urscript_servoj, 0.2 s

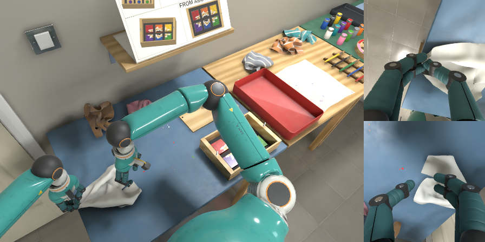R joints 141 40 -83 100 111 -86 -33, 430 44 94, 0 0 -100, -54 84 -1, 33, tips 0 -26 146, 12 24 146, -12 25 147. L joints 127 85 -85 118 -76 86 -13, 465 241 46, 0 1 -100, 30 -96 -1, 0, tips 0 6 145, 12 -3 146, -12 -5 147. Torso joints 312. Base. Camera 33 137 862, 50 -38 -78, -56 -82 3
servoj([2.4585, 0.6932, -1.4453, 1.7494, 1.9365, -1.5080, -0.5695]) # right
rq_move(188) # right
set_thumb([0.000, -0.026, 0.146]) # right
set_index([0.012, 0.024, 0.146]) # right
set_middle([-0.012, 0.025, 0.147]) # right
servoj([2.2123, 1.4872, -1.4896, 2.0619, -1.3248, 1.4937, -0.2253]) # left
rq_move(255) # left
set_thumb([0.000, 0.006, 0.145]) # left
set_index([0.012, -0.003, 0.146]) # left
set_middle([-0.012, -0.005, 0.147]) # left
set_torso([0.312])
set_base([0.000, 0.000, 0.0000])

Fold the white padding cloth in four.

servoj([2.4236, 0.6735, -1.4367, 1.7497, 1.9003, -1.5038, -0.7021]) # right
rq_move(187) # right
set_thumb([0.000, -0.026, 0.145]) # right
set_index([0.012, 0.025, 0.146]) # right
rq_move(254) # left
set_thumb([0.000, -0.017, 0.131]) # left
set_index([0.012, 0.014, 0.137]) # left
set_middle([-0.012, 0.013, 0.138]) # left
